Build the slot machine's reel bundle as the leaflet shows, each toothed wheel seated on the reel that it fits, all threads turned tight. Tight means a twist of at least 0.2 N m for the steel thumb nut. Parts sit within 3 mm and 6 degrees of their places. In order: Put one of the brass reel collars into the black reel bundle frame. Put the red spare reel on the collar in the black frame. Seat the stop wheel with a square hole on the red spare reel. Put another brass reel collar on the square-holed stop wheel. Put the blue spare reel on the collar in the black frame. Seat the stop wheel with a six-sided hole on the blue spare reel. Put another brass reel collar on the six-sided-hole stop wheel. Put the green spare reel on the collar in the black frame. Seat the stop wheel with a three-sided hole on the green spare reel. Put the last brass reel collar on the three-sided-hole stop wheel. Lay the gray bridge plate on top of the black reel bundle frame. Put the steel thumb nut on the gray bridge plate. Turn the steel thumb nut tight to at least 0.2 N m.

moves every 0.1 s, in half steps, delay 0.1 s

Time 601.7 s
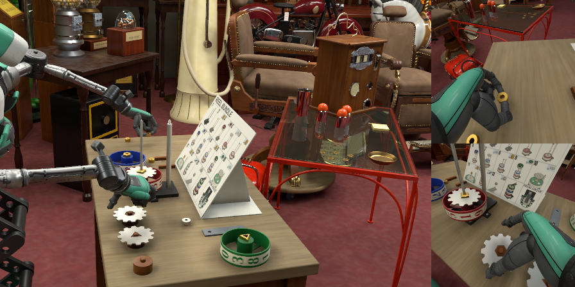C520 R450663572476587544584495555096t516490624i523599626m506604625r490540566l478539559e372613491 L441668721532588466427500432007t518470607i519439608m506455563r490458556l478458551e326604737

L507446398e523474493
Re500502500 L507446398
L507444398500500500500e540468486
L504450397
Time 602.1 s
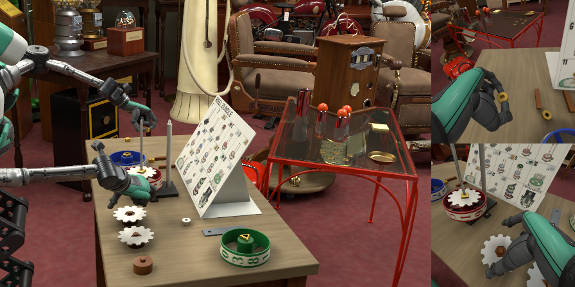C520 R450663572476587544584496555096t516490624i523599626m506604625r490540566l478539559e372613491 L442658701532589466427500432007t518470607i519439608m506455563r490458556l478458551e332600736

L509438398
L504446397500500500500
L507446398e555464470
L507446398e555458465
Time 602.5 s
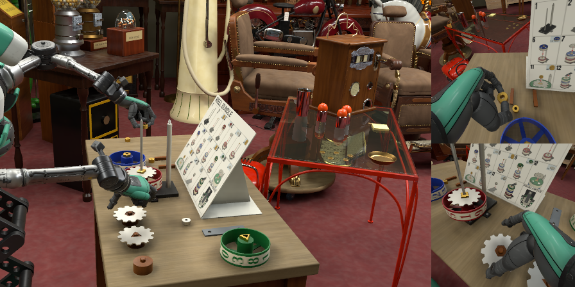C520 R450663572476587544584495555096t516490624i523599626m506604625r490540566l478539559e372612491 L443646680532588466427501432007t518470607i519439608m506455563r490458556l478458551e342593731

L507444398e556456458
L507442398502500499500e555456454
L505444399e556460447
L505444399e555464444
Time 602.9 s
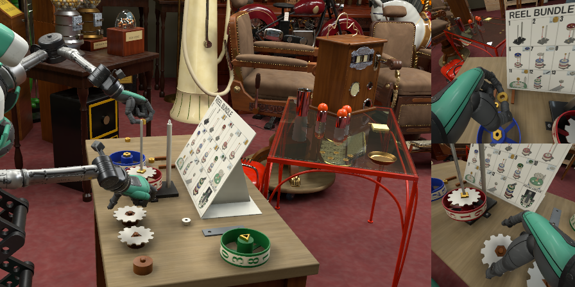C520 R450663572476587544584495555096t516490624i523599626m506604625r490540566l478539559e372613491 L445635659533589467427502432007t518470607i519439608m506455563r490458556l478458551e353584722

L504446397500502500500e552462436
L507444398e548460431
L505446399e545464428
L504446402e539466426
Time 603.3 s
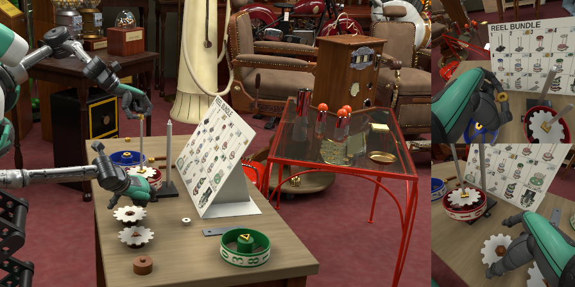C520 R450663572476587544584495555096t516490624i523599626m506604625r490540566l478539559e372613491 L446624639532589467427502432007t518470607i519439608m506455563r490458556l478458551e363577708

L504454412
L504460429
L502470450
L500482468
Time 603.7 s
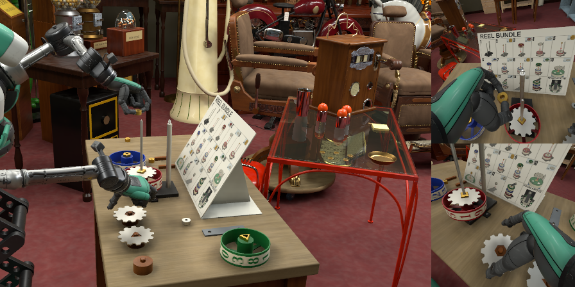C520 R450663572476587544584495555096t516490624i523599626m506604625r490540566l478539559e372613491 L447616624532589467427502432007t518470607i519439608m506455563r490458556l478458551e369572696

L500492485
L500496496
hold
hold
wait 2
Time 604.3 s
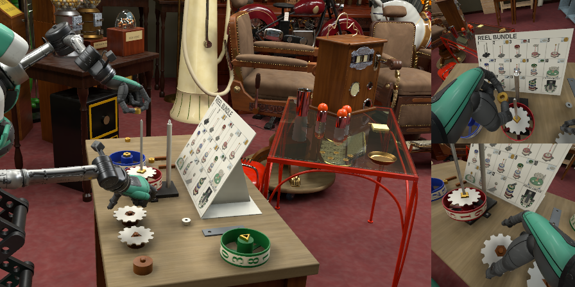C520 R450663572476587544584495555096t516490624i523599626m506604625r490540566l478539559e372613491 L447615622532589467426502432007t518470607i519439608m506455563r490458556l478458551e370572695

L501498502
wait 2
L498500501
hold
L501500497502500499500
L510502487
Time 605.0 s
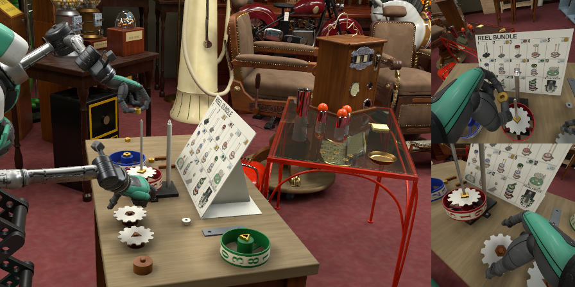C520 R450663572476587544584495555096t516490624i523599626m506604625r490540566l478539559e372613491 L447615622532589467426502432007t518470607i519439608m506455563r490458556l478458551e370572695

L521506477502498499500
L520514475
L514518481503500501500
L507520491
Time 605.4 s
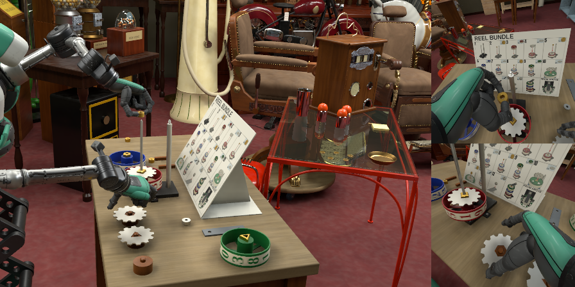C520 R450663572476587544584495555096t516490624i523599626m506604625r490540566l478539559e372613491 L450617617532589469427503432007t518470607i519439608m506455563r490458556l478458551e373573689

L502522499
L500530500e503506501
L500540500e504508500
L500562500e509516501
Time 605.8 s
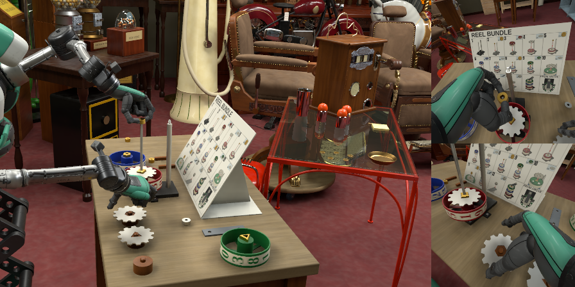C520 R450663572476587544584495555096t516490624i523599626m506604625r490540566l478539559e372613491 L451624617532590469427503432007t518470607i519439608m506455563r490458556l478458551e374575689

L501584502e515528500
L501604502e519536499
L503610501e523546497
L503604501e522544491
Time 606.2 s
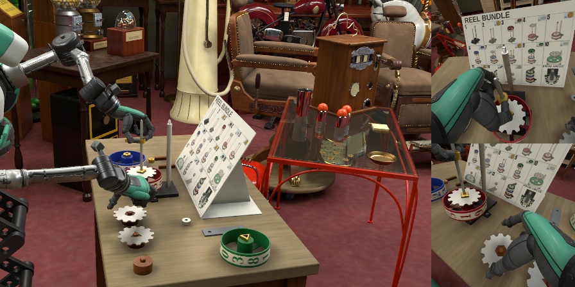C520 R450663572476587544584495555096t516490624i523599626m506604625r490540566l478539559e372613491 L451643617532590469427503432007t518470607i519439608m506455563r490458556l478458551e378582688

L503594503e519538493
L503572503
L503550501
L501532502
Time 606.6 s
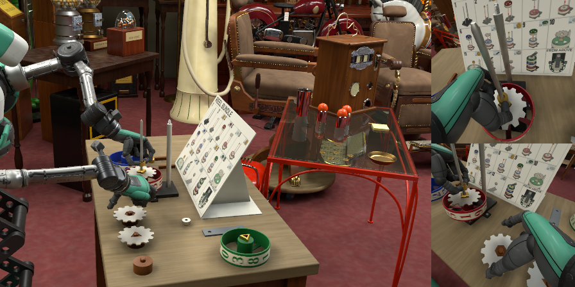C520 R450663572476587544584495555096t516490624i523599626m506604625r490540566l478539559e372613491 L451658617532589469427503432007t518470607i519439608m506455563r490458556l478458551e381589687

L501522502
L501512502
L503506503500500500500
hold
